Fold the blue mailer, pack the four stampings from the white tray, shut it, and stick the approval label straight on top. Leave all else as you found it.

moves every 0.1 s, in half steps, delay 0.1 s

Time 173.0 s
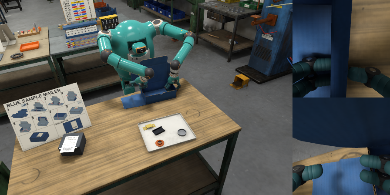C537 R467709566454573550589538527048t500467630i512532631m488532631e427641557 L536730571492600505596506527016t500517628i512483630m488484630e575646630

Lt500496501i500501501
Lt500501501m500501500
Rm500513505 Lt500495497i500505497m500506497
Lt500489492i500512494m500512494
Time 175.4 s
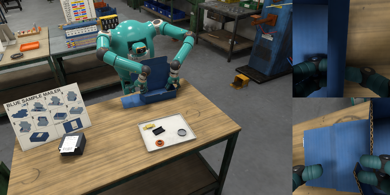C537 R469715553466590526592527527046t500467630i512532631m488530630e421637556 L536730571492600505596507527004t500511628i512490630m488490630e575645629

R497508508m500502501
hold
hold
hold
R505486502
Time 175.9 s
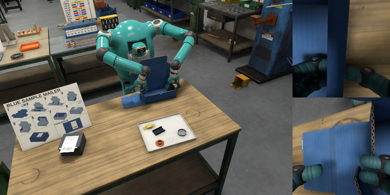C537 R468716553466590526592527527047t500467630i512532631m488531631e420637556 L536730571492600505596507527004t500511628i512490630m488490630e575645629

R507472502497500499500
R501468497486498497500
R493472494476494494500
R494482496481496495500
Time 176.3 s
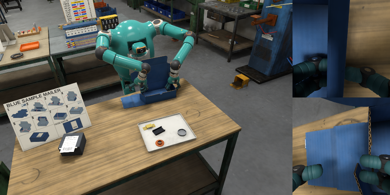C537 R469711553467592522593528526047t500467630i512532631m488531631e419633556 L536730571492600505596507527004t500511628i512490630m488490630e575645629

R497494499
hold
hold
Lt500484488
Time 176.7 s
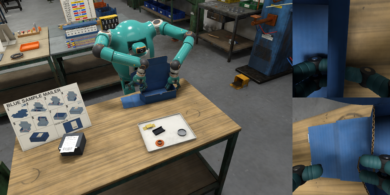C537 R468709552469594513593527525047t500467630i512532631m488531631e416630556 L536730571492600505596507527004t500511628i512490630m488490630e575645629

hold
R512502493497498486500t500508500i500495500m500495500
R534504476487498460500t500509500
R542518469483498449500t500506500i500495500m500495500
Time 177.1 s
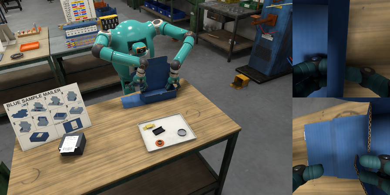C537 R471709551477597510595520525042t500470630i512530631m488530631e415630556 L536730571492600505596507527004t500511628i512490630m488490630e575645629

R534544476486496458500t500503500i500495500m500495500e456520498
R520558486492498473500t500499500i500498500m500498500
R510554494t500500499i500499499
R504536499499500496500t500501500i500497500m500498500
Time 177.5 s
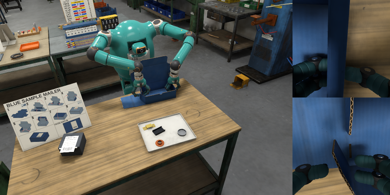C537 R478718546503600502597497526033t500474630i512525631m488525631e406634555 L536730571492600505596507527004t500511628i512490630m488489630e575646629

Rt500500499i500498500
R498504501t500502499i500496499m500496499
Rt500500499i500499500m500499500
Rt500503499i500498499m500498499
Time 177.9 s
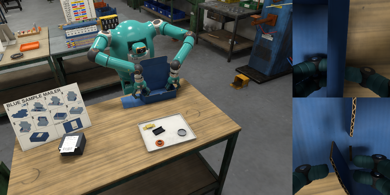C537 R478722546504600501596496526030t500475629i512523630m488522630e406637555 L536730571492600505596507527004t500511628i512490630m488489630e575645629

R501502502t500504501i500496501m500496501
R503504503
R508506503t500503501i500496501m500496501
R510504503t500503500i500495500m500495500
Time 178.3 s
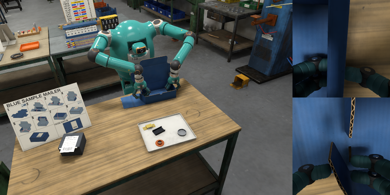C537 R478722546504600501596496526023t500479629i512519631m488519631e406637555 L536730571492600505596507527004t500511628i512490630m488490630e575646629

R511502502t500503500i500495500m500495500
R511500502t500503500i500495500m500495500
R509500501t500503500i500495500m500495500
R507500502t500504500i500495500m500495500
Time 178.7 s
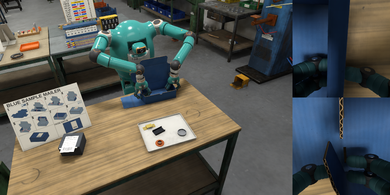C537 R481723547504600501596496526015t500482630i512514631m488514631e409638555 L536730571492600505596507527004t500511628i512490630m488490630e575646629

Rt500504500i500495500m500495500
Rt500504500i500495500m500495500
Rt500504500i500495500m500495500
Rt500504500i500495500m500495500
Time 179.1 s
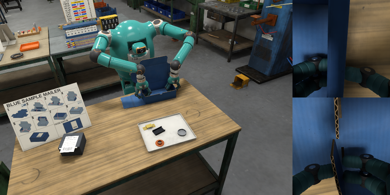C537 R481723547504600501596496526005t500486630i512509631m488508631e409638555 L536730571492600505596507527004t500511628i512490630m488490630e575646629

Rt500505500
Rt500504497i500497498m500496497
R500502500t500510492i500493494m500491493
R499506503496500500500t500515487i500488491m500485489
